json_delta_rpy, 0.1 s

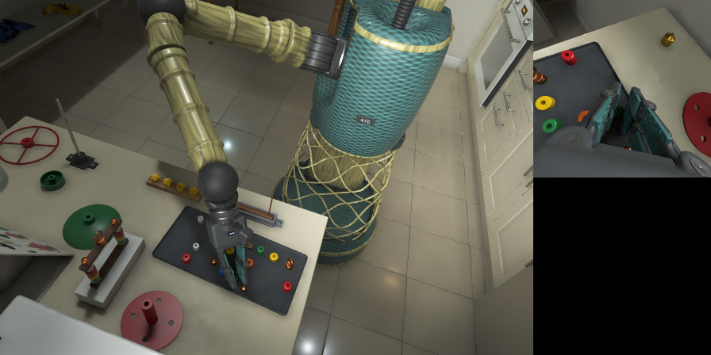R 830 -215 42, 44 38 -81, 66 -75 0, 17. Base. Camera 1188 -121 818, -65 -11 -75, -29 95 11

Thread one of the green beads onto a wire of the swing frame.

{"arm": {"position": {"x": -1.2, "y": -0.4, "z": 1.5}, "grip": 0.00}}
